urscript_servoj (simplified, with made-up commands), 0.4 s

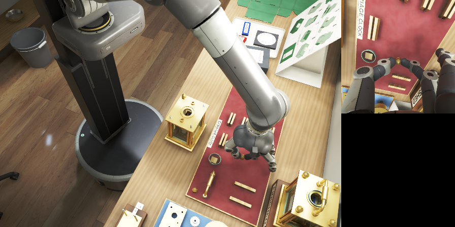R joints 2 56 8 76 -24 56 -39, 720 32 69, 0 0 -100, 85 53 0, 11, tips 0 -18 176, 30 95 176, 0 16 178, -30 95 176. Torso joints 872. Base. Camera 799 -410 885, -38 41 -83, 75 66 -1
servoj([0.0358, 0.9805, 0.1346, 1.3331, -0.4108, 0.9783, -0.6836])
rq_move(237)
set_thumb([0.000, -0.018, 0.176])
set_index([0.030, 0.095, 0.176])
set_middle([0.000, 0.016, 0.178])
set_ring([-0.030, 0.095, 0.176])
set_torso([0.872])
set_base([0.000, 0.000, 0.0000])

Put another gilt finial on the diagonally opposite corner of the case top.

servoj([0.1400, 0.7589, 0.2101, 1.6216, -0.4438, 0.9068, -0.9151])
rq_move(255)
set_thumb([0.000, -0.010, 0.173])
set_index([0.030, 0.095, 0.177])
set_middle([0.000, 0.006, 0.173])
set_base([0.000, 0.000, -0.0002])
